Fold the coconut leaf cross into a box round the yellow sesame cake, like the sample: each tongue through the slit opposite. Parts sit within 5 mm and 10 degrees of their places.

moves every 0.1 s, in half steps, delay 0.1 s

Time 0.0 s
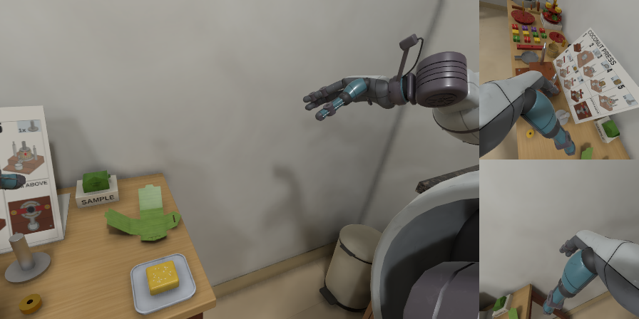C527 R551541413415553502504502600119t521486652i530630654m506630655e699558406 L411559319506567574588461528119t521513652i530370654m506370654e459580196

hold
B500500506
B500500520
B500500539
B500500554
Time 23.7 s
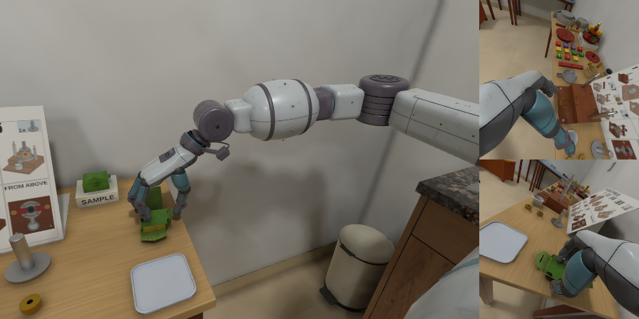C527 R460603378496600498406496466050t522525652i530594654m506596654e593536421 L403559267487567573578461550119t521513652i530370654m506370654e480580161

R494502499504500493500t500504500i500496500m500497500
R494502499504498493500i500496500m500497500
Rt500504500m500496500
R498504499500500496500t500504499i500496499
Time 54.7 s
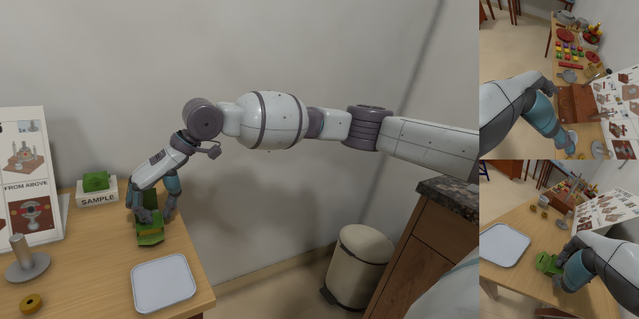C527 R458603374501600501408501461020t522538652i529579653m506579654e588554418 L403559267487567573578461550119t521513652i530370654m506370654e480580161

R503482502501508503500t500498501i500502501m500503501
R505470503499518509500t500498500i500502500
R504466500497530512500e529480514
R504464500499538513500t500495500i500505500m500504500
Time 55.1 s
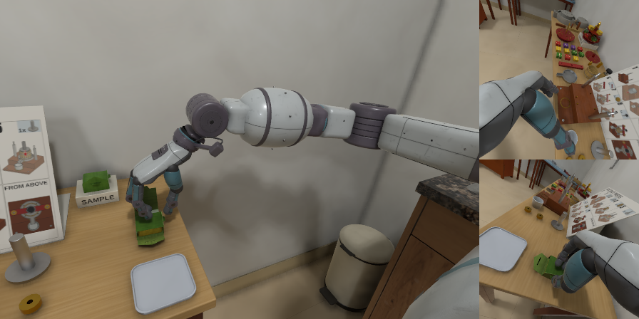C527 R458599375497600500405497469025t522536653i529581654m506581655e590553419 L403559267487567573578461550119t521513652i530370654m506370654e480580161

R503466499499540513500t500498500i500502500m500501500
R500474500500540512500t500495500i500504500m500504500
R494482501501540510500t500498500i500501500m500501500
R492488502501540506500t500495500i500504500m500505500
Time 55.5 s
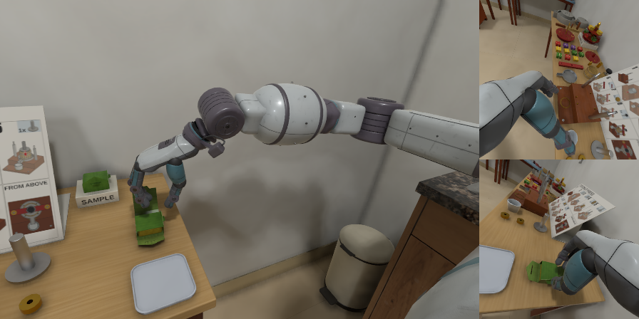C527 R458592375489599501401489497032t521532653i529585654m506585655e595550421 L403559267487567573578461550119t521513652i530370654m506370654e481580161

R492494502502542504500t500499500i500501500m500501500
R492496502503542502500t500496500i500504500m500504500
R492494502503542502500t500498500i500502500m500501500e471496489
R492494502503542502500t500495500i500505500m500505500
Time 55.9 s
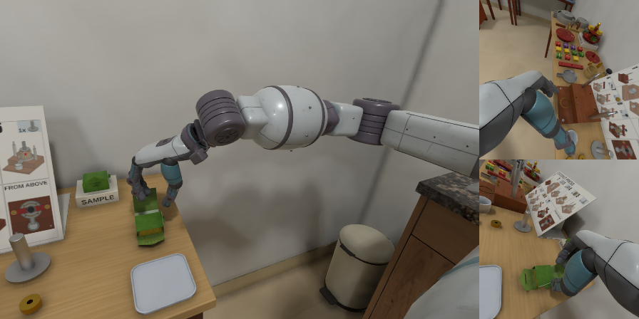C527 R457591375487599505403486522037t521529653i530587654m506587655e592550420 L403559267487567573578461550119t521513652i530370654m506370654e481580161

R490494501502540504500t500498500i500501500m500501500
R490496501502540501500t500496500i500504500m500504500e458496481
R490496501502542501500t500498500i500501500m500501500e454492479
R490494501503542502500t500496500i500504500m500504500e451490477
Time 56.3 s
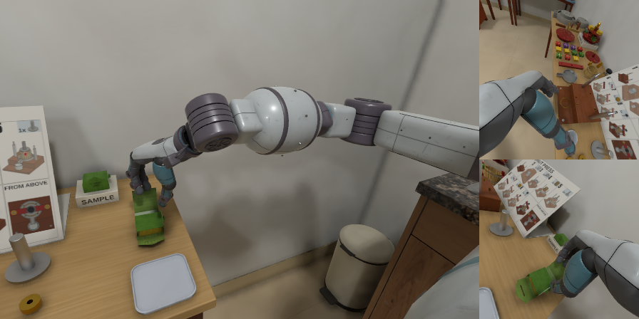C527 R455589376487599510416484551046t521525653i530591654m506591655e585550417 L403559267487567573578461550119t521513652i530370654m506370654e481580161

R490496501503542502500t500499500i500501500m500501500e450496474
R491496504503542502500t500496500i500504500m500504500e449492473
R492496502502542501500t500499500i500501500m500501500
R490496501503542499500t500495500i500504500m500504500
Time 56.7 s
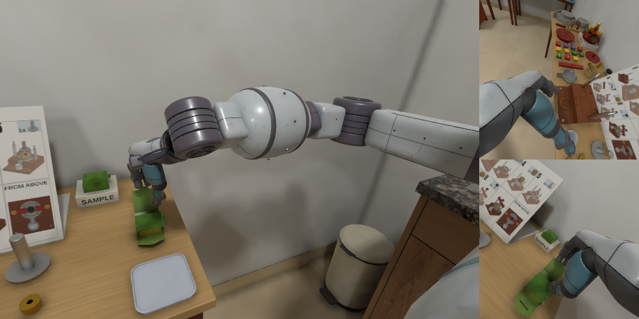C527 R453588377488598515435481573052t521522653i530595654m506595655e576549412 L403559267487567573578461550119t521513652i530370654m506370654e480580161

R489496503504540500500t501499500i500501500m500501499
R485504512506536501500t501495500i500504500m500504499
R485516524505530503500t500499500i500501500m500501500
R486530527502518501500t500496500i500504500m500504500e483512485
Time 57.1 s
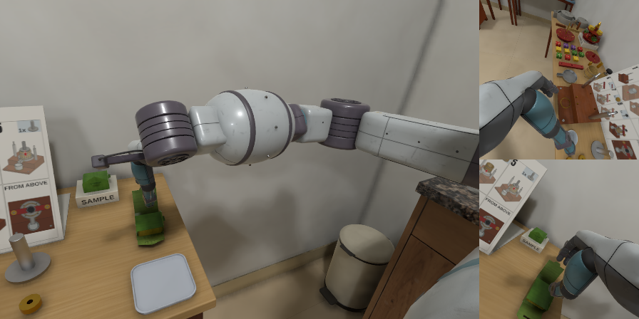C527 R450588379490598520457478588059t522518653i530597654m506598654e566549406 L403559267487567573578461550119t521513652i530370654m506370654e480580161

R490542520t500498500i500502500e494514494
R495540508497500498500m500502500e501516498
R500534500495500497500e503518499
R501516498
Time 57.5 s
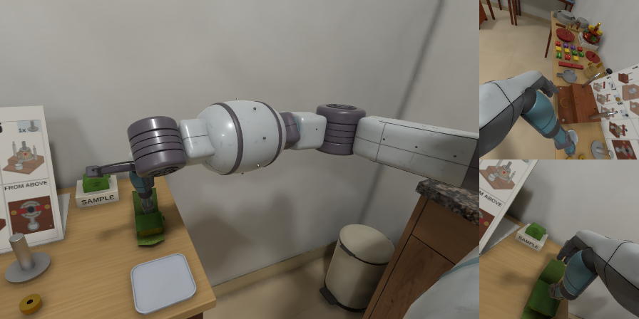C527 R449595382492598519462479590063t521516653i530600654m506600654e564552404 L403559267487567573578461550119t521513652i530370654m506370654e480580161

R501508498
hold
hold
hold
R502508489492498497500t500498500i500502500m500502500
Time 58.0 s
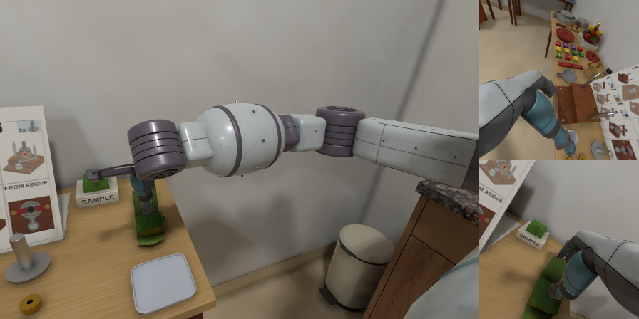C527 R449597382493598518462481590063t521516653i530600654m506600654e564553404 L403559267487567573578461550119t521513652i530370654m506370654e481580161

R503514476487496494500m500501500
R508514468485498493500t500496500i500504500m500504500
R514508462485500493500t500499500i500501500m500501500
R519504458489500495500t500496500i500504500m500504500e498510496
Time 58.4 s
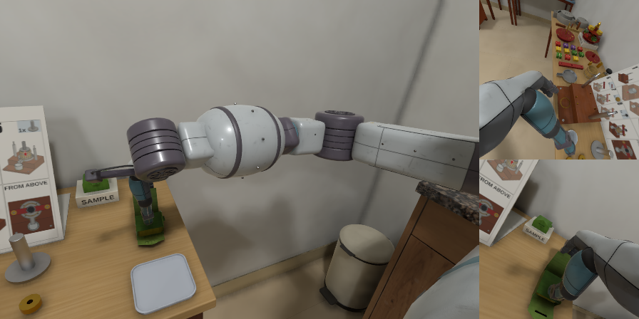C527 R450599377496599510460489591069t521514653i530603654m506603654e564556404 L403559267487567573578461550119t521513652i530370654m506370654e481580161

R520504456492500497500t500499500i500501500m500501500e498508496
R519506455502500501500t500496500i500504500m500504500e493506493
R518514459510500504500t500499500i500501500m500501500e491506492
R514518466516500505500t500496500i500503500m500503500e492494495
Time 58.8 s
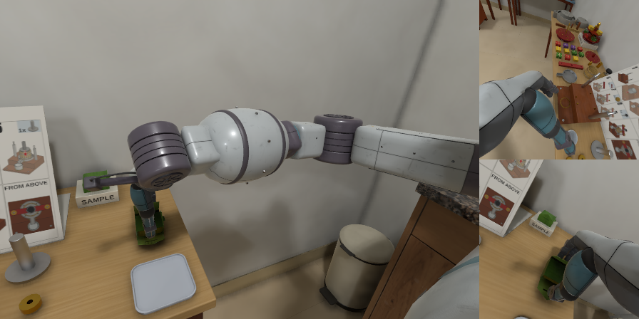C527 R454601368496600507460492591074t521511653i530606654m505606654e563558403 L403559267487567573578461550119t521513652i530370654m506370654e481580161

R510520476515500507500e490484496
R508520484511500505500e492478497
R505520489508500503500e492480497
R500510496506500501500
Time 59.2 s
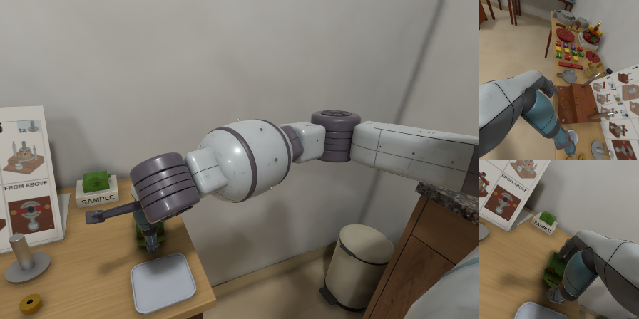C527 R456604364492598517460481590080t521508653i530608654m505609654e561556402 L403559267487567573578461550119t521513652i530370654m506370654e481580161

Rm501499501
hold
R500504500m501498501
hold
Rm501497500
hold
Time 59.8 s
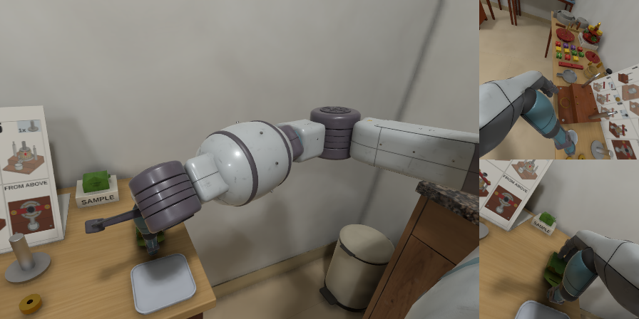C527 R456605363491598520461478589081t521508653i530608654m506610655e560554401 L403559267487567573578461550119t521513652i530370654m506370654e481580161

hold
R498504499503500502500t500499500i500501500
R498504499507500504500t500501500i500499500m500497500
Ri500499500
R498500503t500502500i500498500
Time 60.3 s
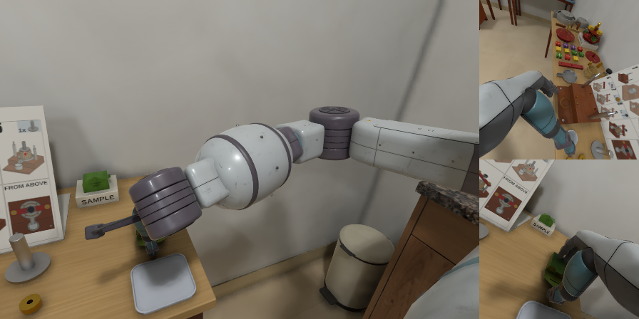C527 R456605363490597523461475589080t521508653i530608654m506608654e560554401 L403559267487567573578461550119t521513652i530370654m506370654e481580161

R499498506495500497500m500499500
R497494508489500495500t500506500i500496500m500498500
R496494510485500493500t500509500i500495500m500497500
R496494510485500493500i500495500
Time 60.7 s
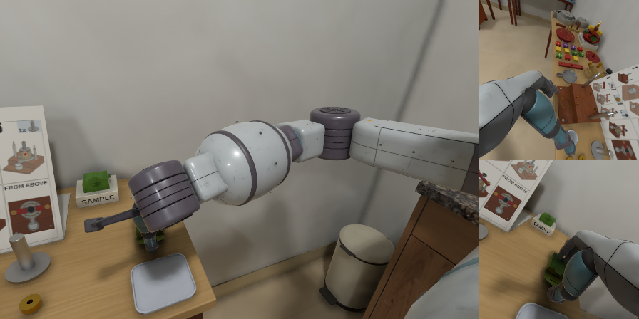C527 R456604364492598519461479590074t521511653i530605654m506606654e560554401 L403559267487567573578461550119t521513652i530370654m506370654e481580161

R495494508487500494500t500507500i500495500m500496500e507496507
R496494507486500496500t500506500i500495500m500496500
R496496507489500495500i500495500m500496500
R497498508490500496500t500505500i500496500m500496500
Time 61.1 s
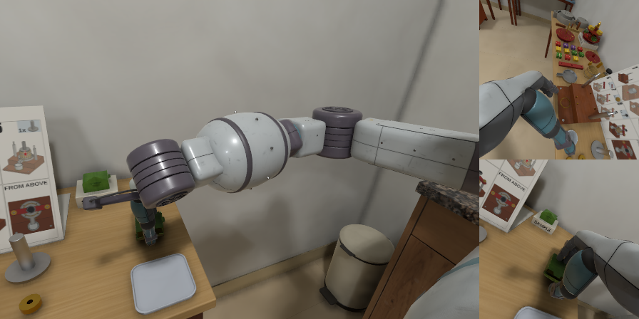C527 R455603365495599511460488591062t521518653i530599654m506602654e562554402 L403559267487567573578461550119t521513652i530370654m506370654e480580161

R497498508492500497500t500505500i500496500m500496500
R496498510492500497500i500496500m500496500
R495500508493500496500t500505500i500495500m500496500
R495500508493500496500i500495500m500496500
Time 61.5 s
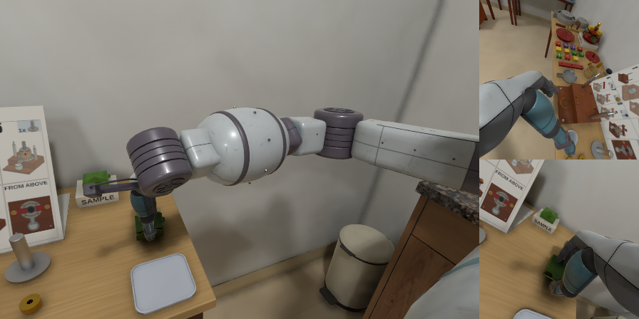C527 R454602367498600504460495591051t521524653i530594654m506597654e563554403 L403559267487567573578461550119t521513652i530370654m506370654e480580161

R496502507495500497500t500505500i500496500m500496500
R499502506495500497500t500505499i500496500m500496500
R500502504i500496500m500496500
hold
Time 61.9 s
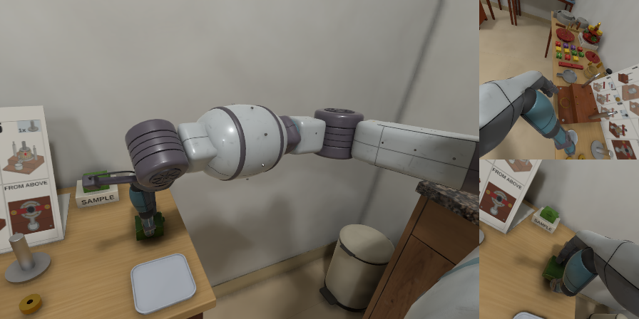C527 R454602368500600501460499592042t521529653i530590654m506592654e563555403 L403559267487567573578461550119t521513652i530370654m506370654e480580161

hold
R500504500t500502500i500496500m500498500
Rt500503500i500496499
Rt500504500i500495499m500498500
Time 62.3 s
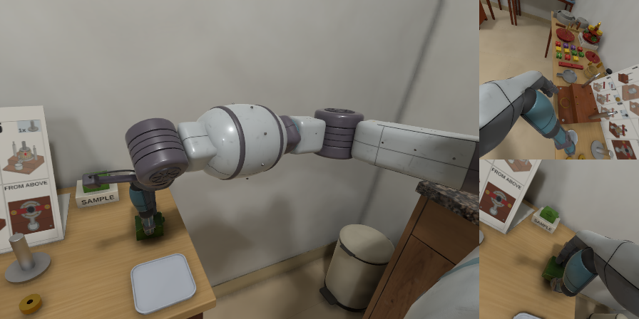C527 R454602368500600501460499592038t521530653i530588655m506589654e563555403 L403559267487567573578461550119t521513652i530370654m506370654e480580161

Rt500505499m500498499
Ri500496500m500498500
Rm500498500
hold
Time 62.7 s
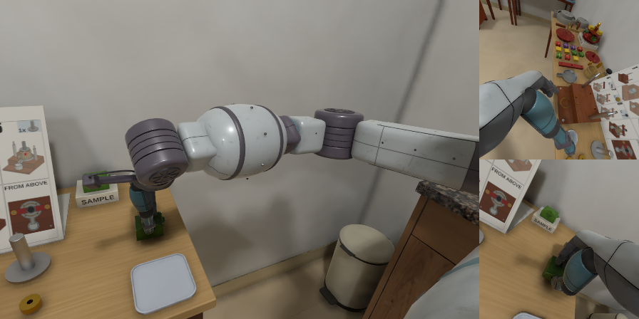C527 R454602368500600500460500592033t521533652i530585654m506587654e563555403 L403559267487567573578461550119t521513652i530370654m506370654e480580161

Rt500503500i500497500m500498500
hold
R500502500
R501496498500500500500t500501500i500499499m500501500
R502488497502500501500t500498500i500501500
R502474497505500503500t500491501i500507501m499505501
